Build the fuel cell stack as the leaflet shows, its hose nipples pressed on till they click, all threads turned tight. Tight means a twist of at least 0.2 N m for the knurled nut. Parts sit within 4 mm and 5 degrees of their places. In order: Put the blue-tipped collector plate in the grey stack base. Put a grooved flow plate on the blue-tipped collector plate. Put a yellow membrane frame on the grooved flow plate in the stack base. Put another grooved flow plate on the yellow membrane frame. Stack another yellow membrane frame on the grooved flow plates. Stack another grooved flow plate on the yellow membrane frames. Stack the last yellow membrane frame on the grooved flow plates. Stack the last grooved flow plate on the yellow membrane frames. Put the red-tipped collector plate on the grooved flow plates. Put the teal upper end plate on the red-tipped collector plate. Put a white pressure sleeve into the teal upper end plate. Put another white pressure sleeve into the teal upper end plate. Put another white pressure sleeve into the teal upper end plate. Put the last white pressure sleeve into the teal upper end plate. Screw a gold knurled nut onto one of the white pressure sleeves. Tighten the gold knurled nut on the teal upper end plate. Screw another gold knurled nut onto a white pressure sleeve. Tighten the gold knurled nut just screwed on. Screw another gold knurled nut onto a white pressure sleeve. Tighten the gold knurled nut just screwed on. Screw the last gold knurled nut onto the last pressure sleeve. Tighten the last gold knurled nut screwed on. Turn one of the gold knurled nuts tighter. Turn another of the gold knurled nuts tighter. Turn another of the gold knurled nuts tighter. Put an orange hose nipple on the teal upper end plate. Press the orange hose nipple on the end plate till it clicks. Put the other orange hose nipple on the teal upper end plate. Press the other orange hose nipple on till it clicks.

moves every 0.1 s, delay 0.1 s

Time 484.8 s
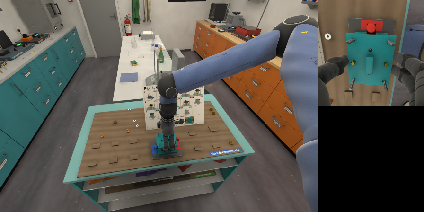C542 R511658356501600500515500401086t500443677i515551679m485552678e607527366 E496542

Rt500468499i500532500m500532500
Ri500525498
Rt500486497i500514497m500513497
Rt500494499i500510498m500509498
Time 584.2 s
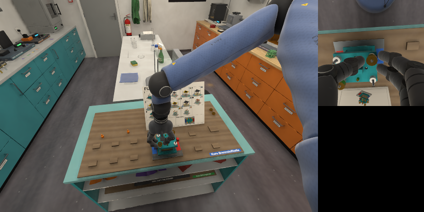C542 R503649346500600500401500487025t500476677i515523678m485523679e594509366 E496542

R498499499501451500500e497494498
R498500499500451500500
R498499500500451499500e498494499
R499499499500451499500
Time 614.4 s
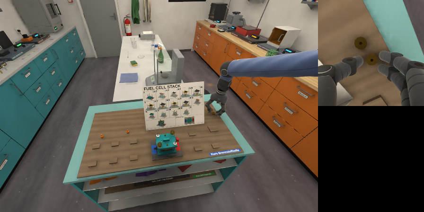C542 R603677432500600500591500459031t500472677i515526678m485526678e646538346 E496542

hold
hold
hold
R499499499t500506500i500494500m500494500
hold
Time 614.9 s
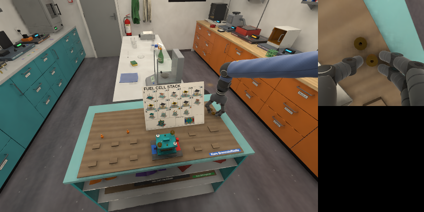C542 R603678432500600500591500459031t500473677i515526678m485526678e645539346 E496542

R499499499t500506500i500494500m500494500
Rt500506500i500494500m500494500
Rt500506500i500494500m500494500
Rt500506500i500494500m500494500
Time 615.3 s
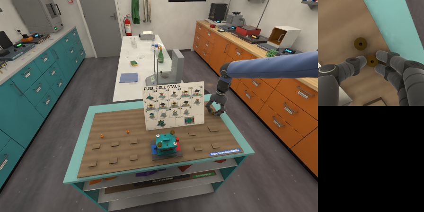C542 R603678432500600500591500459016t500480677i515519679m485518679e645539346 E496542

Rt500502499i500498499m500498499
Rt500505498i500496498m500497498
Rt500508496i500494497m500495497
Rt500510496i500493497m500494497
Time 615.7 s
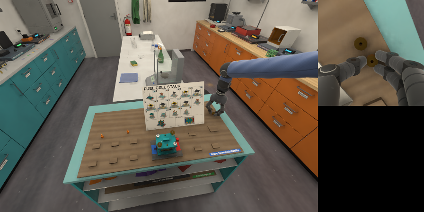C542 R603678432500600500591500459014t500480677i515517679m485517678e645539346 E496542

Rm500494498
hold
hold
hold
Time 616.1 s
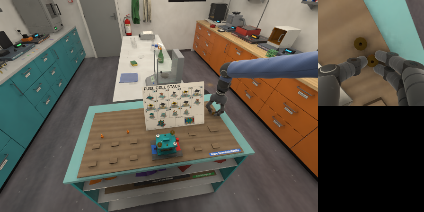C542 R603678432500600500591500459013t500481677i515517678m485516678e645539346 E496542

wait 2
R499494499
R499489497
R500485488500497500500e510501492
R502484477500494500500e519502484
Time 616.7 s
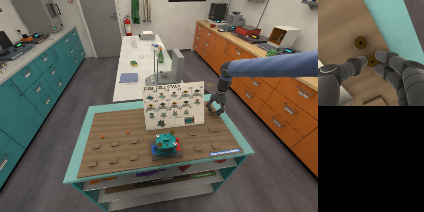C542 R603676432500600500591500459013t500481677i515517678m485516678e646538345 E496542

R505486465500490500500e525502478
R504488457500486500500e527498474
R498488452499483500500e525494474
R489488451499480500500e519491478
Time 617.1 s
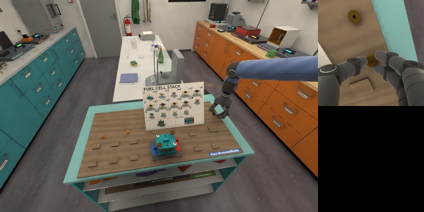C542 R605671417500600501597500475013t500481677i515517678m485516678e657537336 E496542

R475485458499479500500
R463484465499479500500
R455483473499479500500
R452483478499479500500
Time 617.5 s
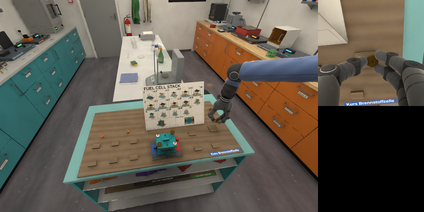C542 R594665400500600501600500505013t500481677i515517678m485516678e662532330 E496542

R451483481499479500500e483489516
R451484481499479500500e480488518
R451484481499479500500e480489518
R451483481499479500500e479488518
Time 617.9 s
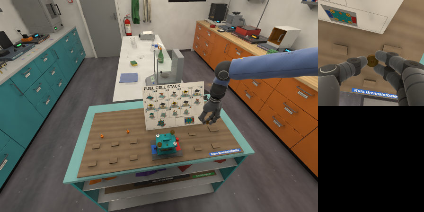C542 R574659391501600501594499535013t500481677i515517678m485516678e656527335 E496542

R451483480499479500500e478487518
R451483480499479500500e475489519
R451483481499479501500e475489518
R451483481499479501500e472488518
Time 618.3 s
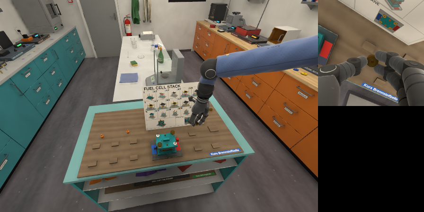C542 R554652383501600500578499562013t500481677i515517678m485516678e645521343 E496542

R452483481500479500500
R451484480500479500500
R451484480499480500500
R452484480499480500500e464487518
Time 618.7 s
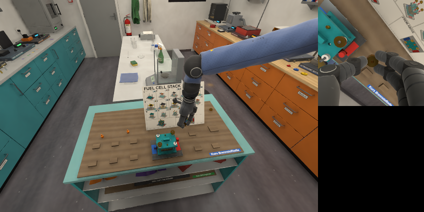C542 R534646375500600500555499583013t500481677i515517678m485516678e631515352 E496542

R451483480500479500500e461482516
R451484481500479501500e458478513
R453487481499482501500e459483512
R456492482499485500500e462491513
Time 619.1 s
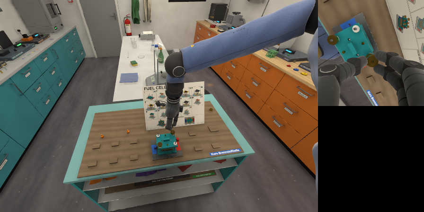C542 R515639367500600500528500596013t500481677i515517678m485516678e613507358 E496542

R467504487500488500500e471505513
R480515492500491501500e482512510
R492517496
R498512498
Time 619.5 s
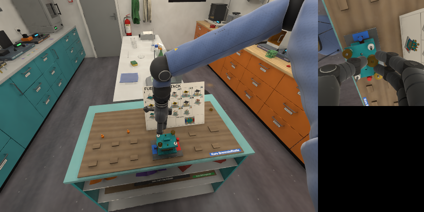C542 R503643362500600500512500599013t500481677i515517678m485516678e599506363 E496542

R499504498500500500500
hold
hold
R499499499
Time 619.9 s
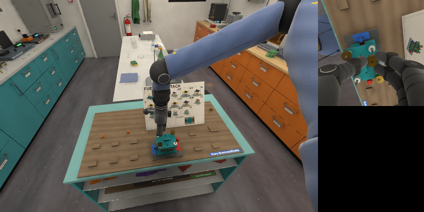C542 R503645361500600500512500599013t500481677i515517678m485516678e598508364 E496542

hold
hold
R499499500
R499500500
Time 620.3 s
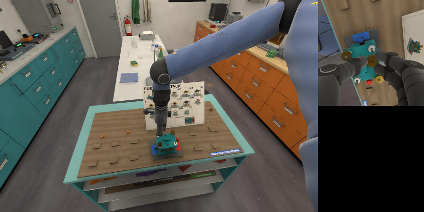C542 R503645362500600500512500599013t500481677i515517678m485516678e598509364 E496542

hold
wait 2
R498499499
R496499499
R494499499
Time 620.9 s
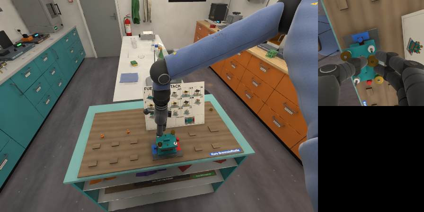C542 R503646362500600500512500599013t500481677i515517678m485516678e598509365 E496542

R493499499
R493499499
R494500499
R495501499
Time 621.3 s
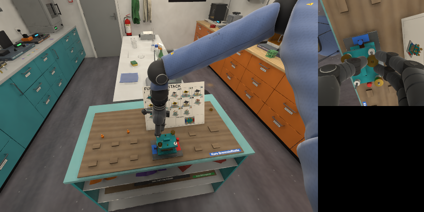C542 R501646362500600500512500599013t500481677i515517678m485516678e596509365 E496542

R496502499
R498503499
R499504498
R499505498
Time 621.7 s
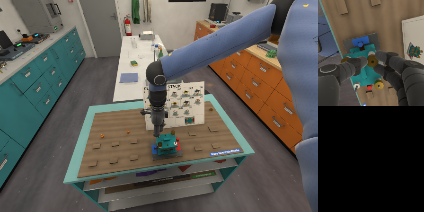C542 R499647362500600500512500599013t500481677i515517678m485516678e594510366 E496542

R499505499
R499504499
R499504499
R499505498
